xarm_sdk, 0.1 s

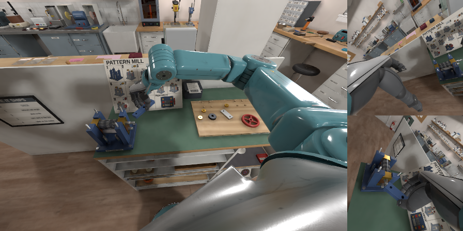R 488 -105 1058, 0 -1 -100, 90 43 0, 16, tips 15 30 124, 24 61 125, 6 61 125. L 413 230 1322, 0 0 -100, -100 0 0, 96, tips 15 12 123, 21 -106 124, 4 -106 125. Base. Head -30 48. Camera 129 -39 1384, 58 -33 -74, -50 -87 0
right.set_servo_cartesian([487.6, -104.8, 1057.5, -179.8, 0.3, 115.5])
right.set_gripper_position(144)
right.move_thumb(14.8, 29.7, 124.5)
right.move_index(23.9, 60.7, 125.4)
right.move_middle(6.1, 61.2, 125.1)
left.set_servo_cartesian([413.2, 230.1, 1322.2, 179.9, 0.0, -89.9])
left.set_gripper_position(850)
left.move_thumb(15.2, 12.0, 123.1)
left.move_index(21.2, -105.7, 124.2)
left.move_middle(4.1, -106.2, 125.3)
base.move(0.0, 0.0, 0.0)
head.move(-30.0, 47.9)

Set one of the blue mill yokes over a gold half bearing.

right.set_servo_cartesian([510.4, -50.6, 1061.3, -180.1, -0.2, 131.8])
right.set_gripper_position(12)
right.move_thumb(17.1, 54.1, 115.7)
right.move_index(21.8, 48.9, 121.5)
right.move_middle(5.5, 50.0, 120.2)
left.set_servo_cartesian([412.9, 230.1, 1322.4, 180.0, 0.0, -90.0])
